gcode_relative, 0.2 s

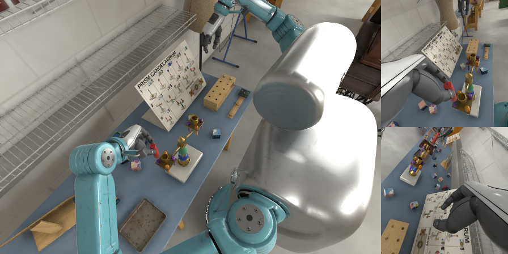R 479 -340 363, 0 -1 -100, 34 94 -1, 17, tips 15 25 124, 16 69 125, 7 44 74. L 411 173 340, -32 -28 -91, -68 73 1, 7, tips 16 -31 124, 17 -59 126, 6 -45 62. Base. Camera 145 347 875, 31 -46 -83, -85 -52 -3

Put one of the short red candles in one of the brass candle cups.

T1 G91 G1 X0.0 Y0.0 Z0.0 A0.0 B0.0 C0.0 S16.9
T2 G91 G1 X-11.6 Y-11.1 Z-4.1 A0.3 B-0.4 C0.0 S0.0
